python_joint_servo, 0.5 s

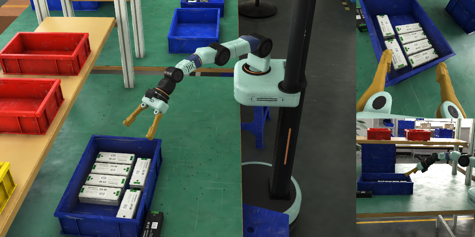R joints -44 73 28 16 27 -19, 473 436 137, 49 64 -59, 79 -61 0, 100. Torso joints 639. Camera 190 1581 1038, 10 -80 -59, -99 -10 -3
arm.servo_j([-0.767, 1.266, 0.486, 0.277, 0.470, -0.335])
arm.gripper.move(0.100)
torso.move(0.639)

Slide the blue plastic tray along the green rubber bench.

arm.servo_j([-0.767, 1.261, 0.489, 0.276, 0.473, -0.335])
torso.move(0.616)
